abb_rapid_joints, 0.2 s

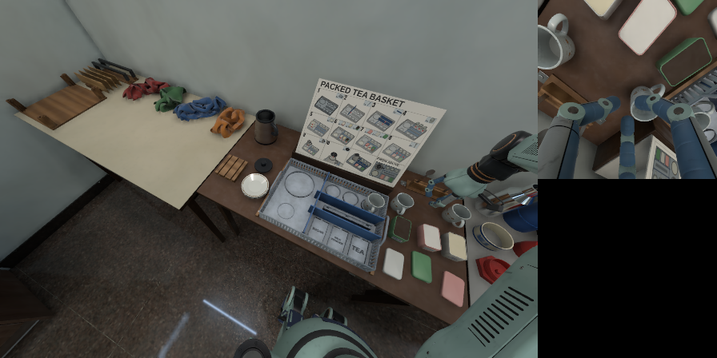R joints 14 39 76 4 59 -125, 558 -139 126, -2 3 -100, -32 95 4, 22, tips 0 -19 146, 17 10 147, -16 10 147. Torso joints 263. Base. Head 28 58. Camera 34 243 698, 47 25 -85, 48 -88 0
MoveAbsJ [14.4,38.8,76.1,4.2,58.6,-125.3], vmax, fine, tool0;
g_MoveTo 21.9;
Set_thumb [0.0,-18.6,146.2];
Set_index [16.6,9.8,147.1];
Set_middle [-16.4,9.5,146.9];
Set_torso [263.2];
Set_base [0.0,0.0,0.0];
Set_head [28.4,57.7];

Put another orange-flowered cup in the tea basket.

MoveAbsJ [17.8,42.9,68.6,3.3,61.1,-129.5], vmax, fine, tool0;
Set_thumb [0.0,-19.2,146.1];
Set_index [16.4,9.5,147.0];
Set_middle [-17.1,9.5,146.3];
